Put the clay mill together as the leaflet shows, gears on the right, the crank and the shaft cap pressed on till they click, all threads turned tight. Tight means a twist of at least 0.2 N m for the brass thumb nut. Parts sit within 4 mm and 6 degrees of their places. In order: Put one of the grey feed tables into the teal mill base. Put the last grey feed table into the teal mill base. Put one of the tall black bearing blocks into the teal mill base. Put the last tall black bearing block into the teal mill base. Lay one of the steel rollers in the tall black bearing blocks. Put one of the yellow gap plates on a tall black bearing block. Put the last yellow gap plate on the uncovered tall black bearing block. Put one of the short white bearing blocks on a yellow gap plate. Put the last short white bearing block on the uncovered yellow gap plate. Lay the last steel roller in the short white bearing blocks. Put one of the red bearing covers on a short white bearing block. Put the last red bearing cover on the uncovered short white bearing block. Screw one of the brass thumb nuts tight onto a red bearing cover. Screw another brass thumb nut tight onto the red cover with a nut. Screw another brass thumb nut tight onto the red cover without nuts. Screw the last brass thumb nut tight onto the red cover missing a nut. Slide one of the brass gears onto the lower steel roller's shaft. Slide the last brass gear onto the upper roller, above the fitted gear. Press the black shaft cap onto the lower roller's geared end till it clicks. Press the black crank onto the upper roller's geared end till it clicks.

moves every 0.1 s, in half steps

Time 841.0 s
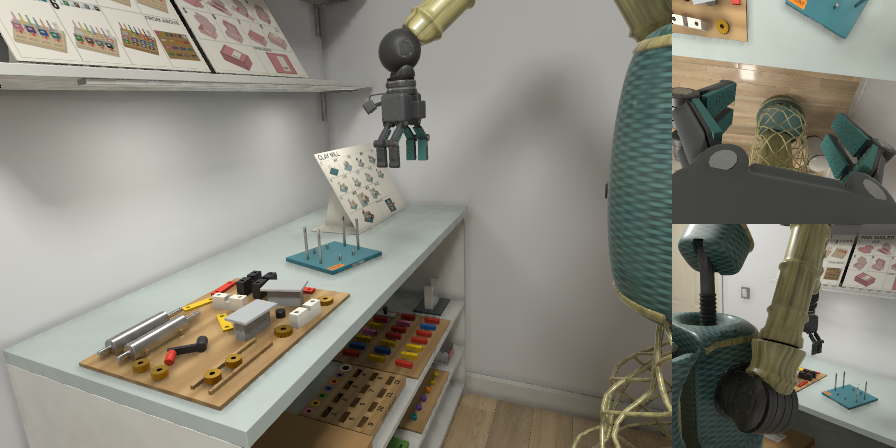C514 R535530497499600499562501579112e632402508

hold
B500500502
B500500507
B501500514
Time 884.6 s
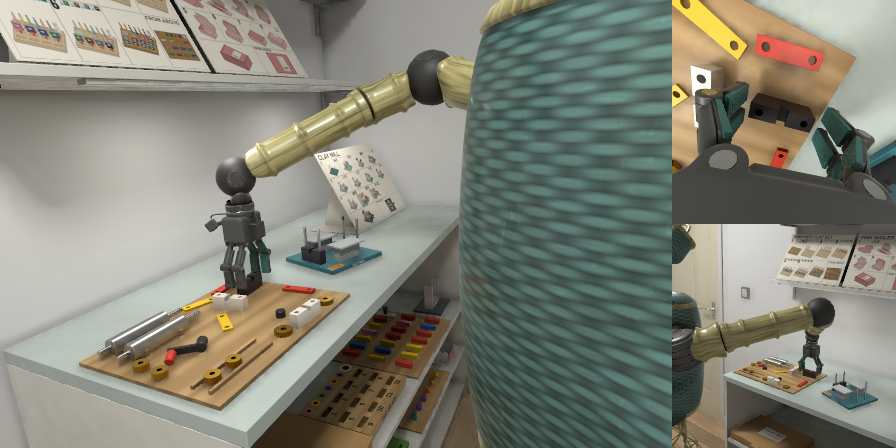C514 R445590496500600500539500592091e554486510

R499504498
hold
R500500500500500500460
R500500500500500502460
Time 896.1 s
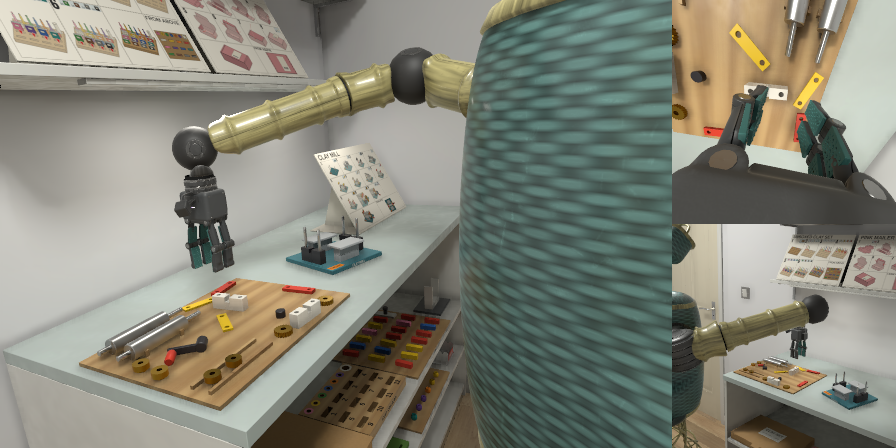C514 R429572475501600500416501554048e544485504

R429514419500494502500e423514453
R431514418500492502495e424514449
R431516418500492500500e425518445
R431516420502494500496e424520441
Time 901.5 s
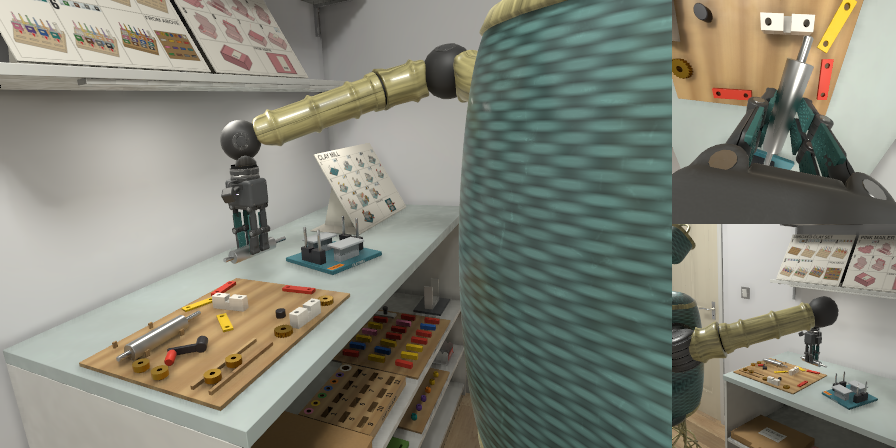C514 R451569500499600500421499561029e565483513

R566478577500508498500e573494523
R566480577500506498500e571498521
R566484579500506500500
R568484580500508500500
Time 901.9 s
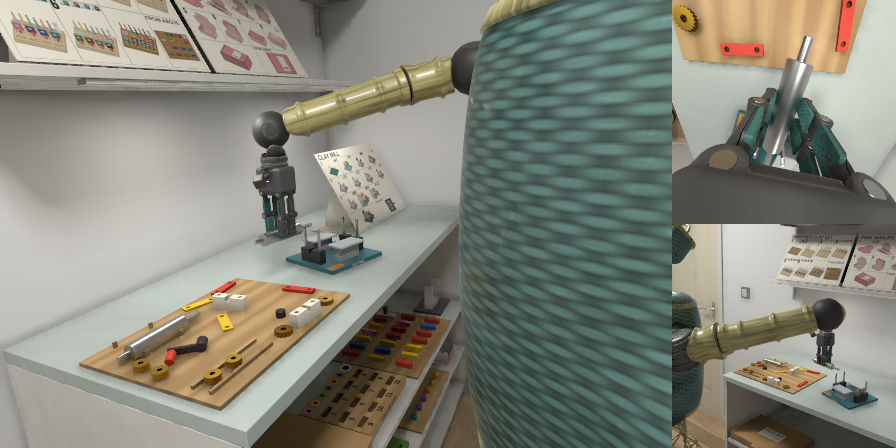C514 R466566517499600500424500565029e581483518

R568482578500508500500e569496512
R568484578500506498500e567504512
R568490580500506498500e565510511
R568494580500508500500e564506509
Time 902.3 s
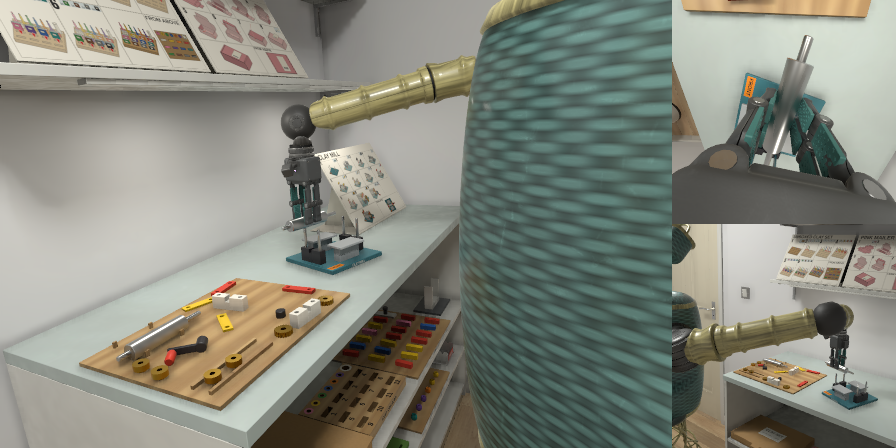C514 R481564534500600500428500569029e596483521

R568498578500508500500e562508506
R564506570502506500500e552512506
R547532552502504499500e534520506
R527554533e513526507
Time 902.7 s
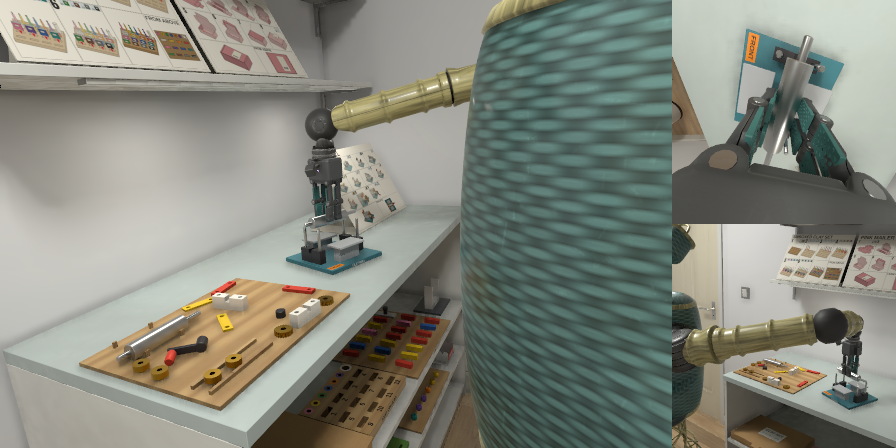C514 R493568548500600500431500572029e607486522

R513556515500502498500
R503542505
R500520498
hold
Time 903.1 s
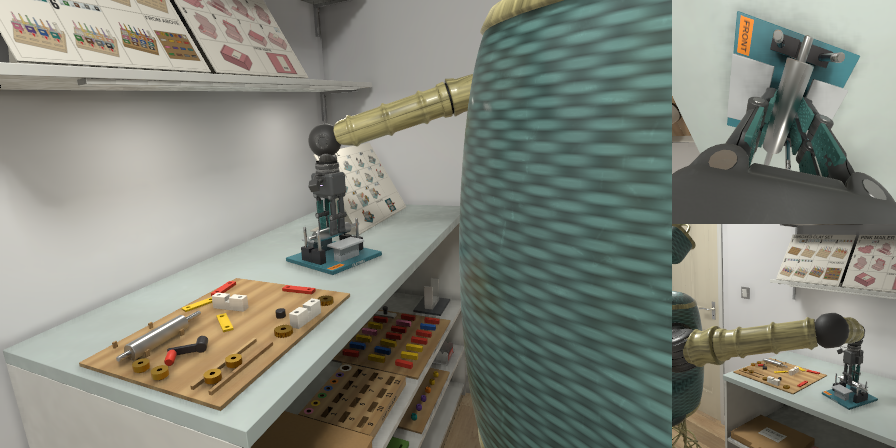C514 R494577549500600500431500573029e607490523

hold
R499498498
R499498498
hold
R499496498
hold
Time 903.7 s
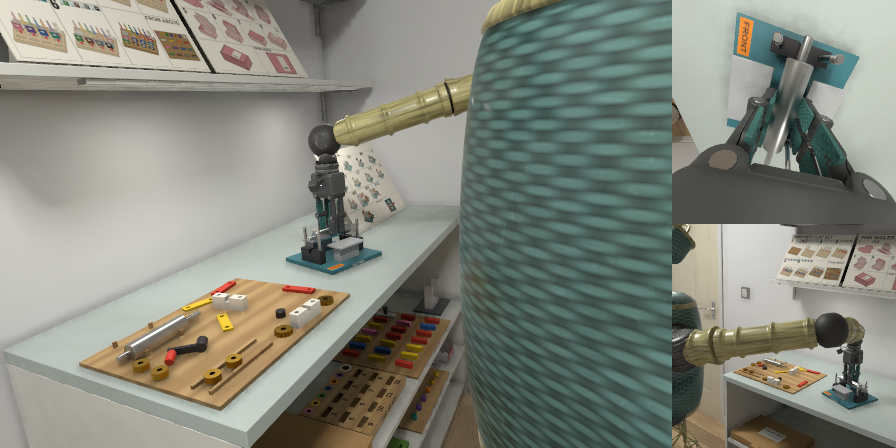C514 R494577549500600500431500573029e606490523

R499496498
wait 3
R500502498
R500508500500500502500
R500512500
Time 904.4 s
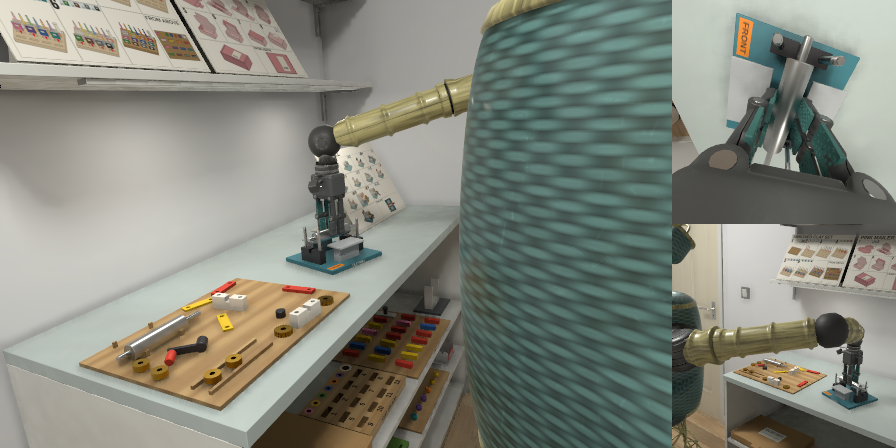C514 R493578549500600500431500573029e607490523

R500512500
R500512498
R500512498
hold
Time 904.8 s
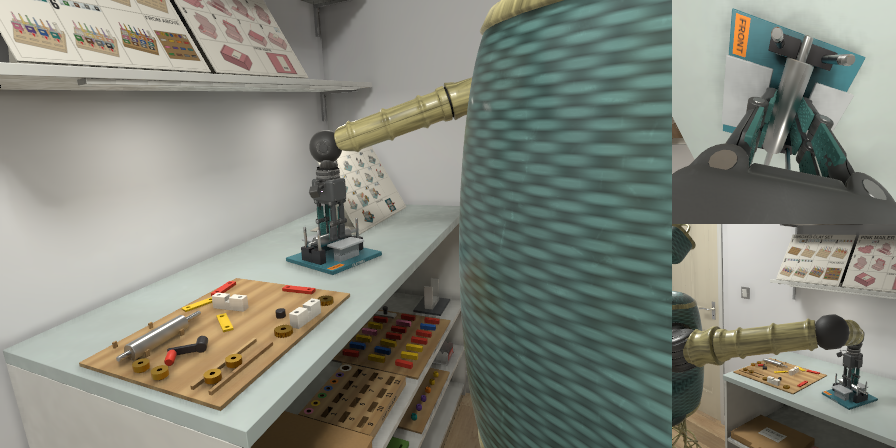C514 R494581549500600500431500573029e606491523

R498500500
hold
hold
R500498498500500500510
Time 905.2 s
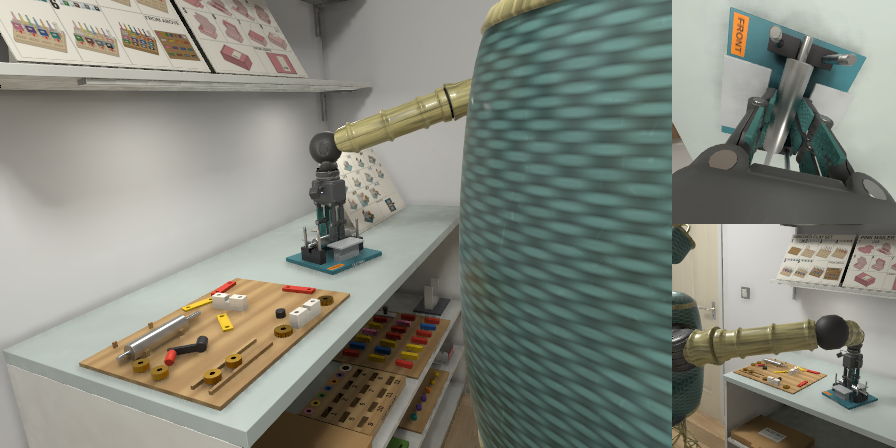C514 R493581549500600500431500573029e606492523

R500498498500500500505
hold
hold
R500498500
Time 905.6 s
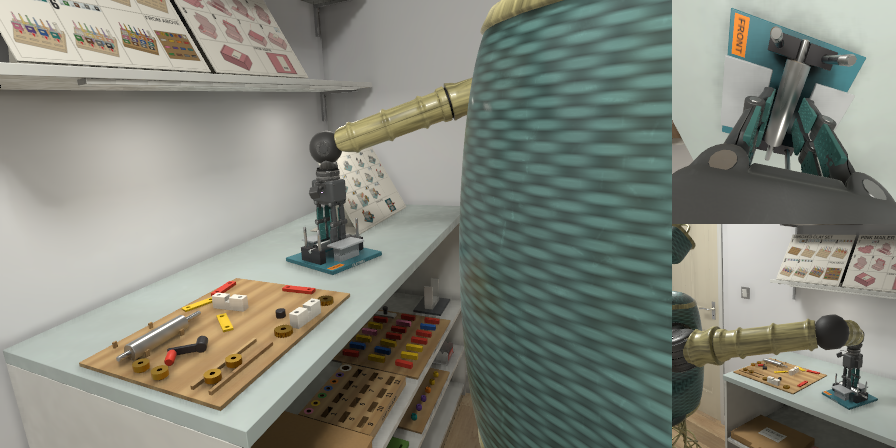C514 R493581549500600500431500573034e606492523

R500480500e506498499
R499456498e507488497
R493430486e503474495
R486422472498502501507
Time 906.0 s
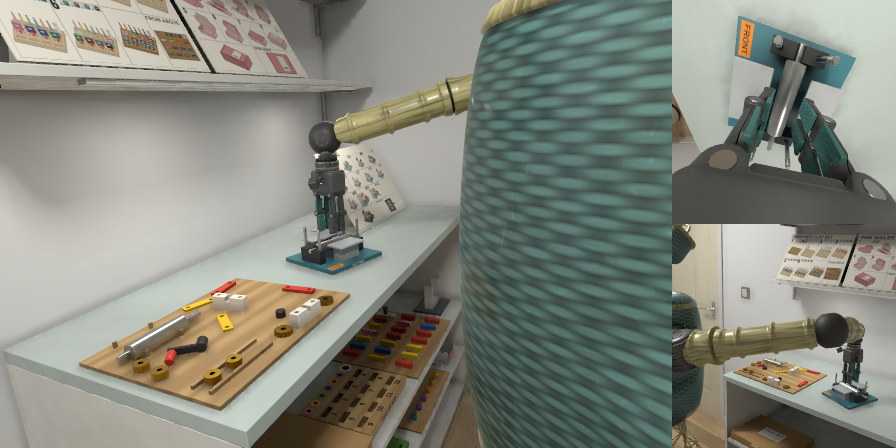C514 R493573548499600500431500573034e607489523

R468446445495506505500
R453480419492508506512e480490497
R446504405492510508500e473502500
R446512407492510508504e471504499
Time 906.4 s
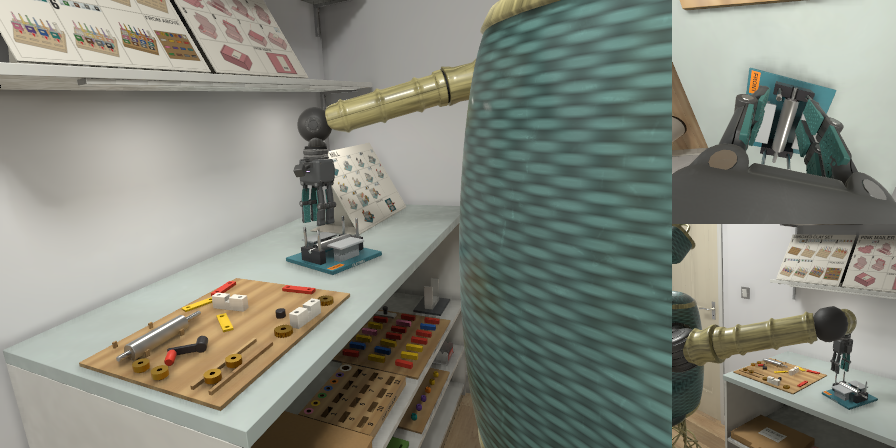C514 R484566533494600496435500576047e604485522

R447514403491510510500e467504499
R445514403491510510505e467504499
R443514402491510510500e459508499
R441514402491510510505e455508498
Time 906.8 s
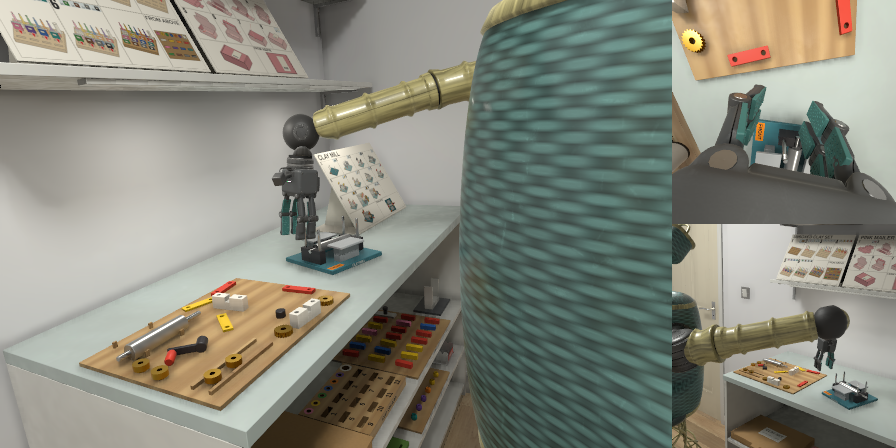C514 R472569513487599491441500581056e596486521

R443514402491510510500e456506496
R445514403493510511505e454502493
R445514403493510511500e452504493
R443514402493510513505e448506492
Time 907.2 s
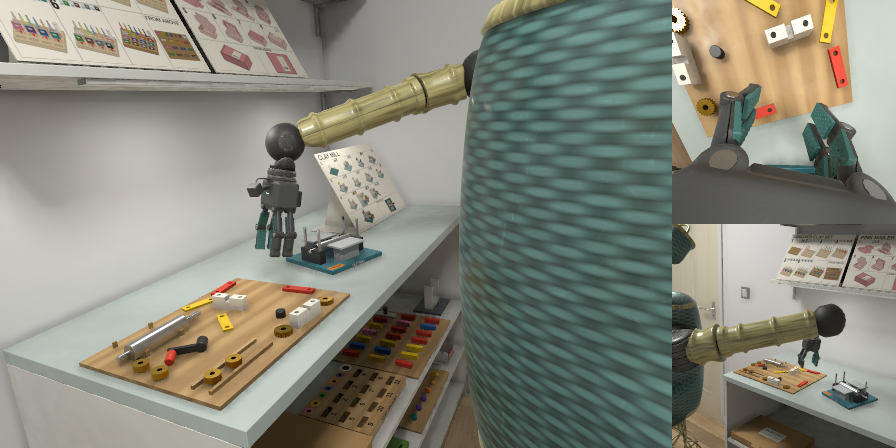C514 R460572492479597488447500585067e585486520

R442514404493512513500e447504490
R444514405493510511505e442502486
R444514405493510511500e438502483
R444514405493510513504e440506484
